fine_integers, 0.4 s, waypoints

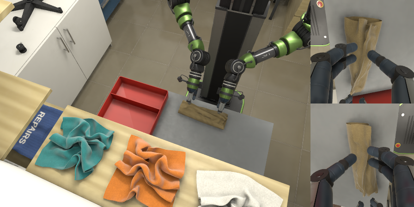R 344 -104 94, 24 2 -97, -97 1 -24, 18, tips 0 -18 145, 12 17 147, -12 17 146. L 346 54 94, 24 -2 -97, 97 1 24, 17, tips 0 18 145, 12 -17 147, -12 -17 147. Base. Camera 951 33 1183, -42 -24 -88, -38 92 -8
34386,-10369,9380,-20807,20860,-2296,1845,0,-1838,14530,1152,1691,14669,-1152,1742,14636,34560,5431,9447,20724,20935,2345,1749,0,1778,14522,1151,-1660,14696,-1151,-1703,14671,0,0,0

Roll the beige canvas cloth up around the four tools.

36271,-10345,9522,-21566,21579,-969,1892,0,-1810,14544,1152,1689,14624,-1151,1678,14631,36484,5435,9566,21491,21528,984,1733,0,1786,14519,1152,-1673,14694,-1152,-1660,14667,0,-4,-1
